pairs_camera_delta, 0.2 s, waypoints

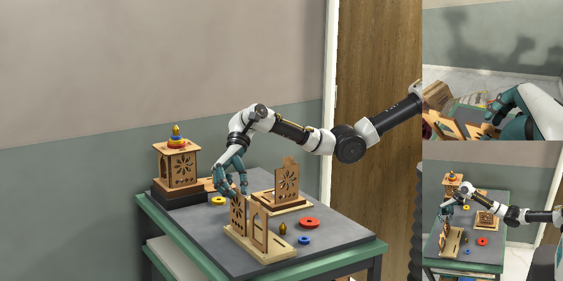R 69 136 1494, 32 88 -34, -89 16 -42, 21, tips 15 29 124, 24 65 126, 6 65 125, -10 40 66, -22 39 59. Base. Camera 748, -2 -95 -31

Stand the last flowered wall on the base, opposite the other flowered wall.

position x=-1 y=+0 z=-1 grip=-8 thumb thumb_x=+0 thumb_y=+5 thumb_z=+0 index index_x=+0 index_y=-7 index_z=+0 middle middle_x=+0 middle_y=-5 middle_z=+0 ring ring_x=+0 ring_y=+0 ring_z=-1 little little_x=+0 little_y=+0 little_z=-1 | base forward=+0 left=+0 turn_left=+0.0
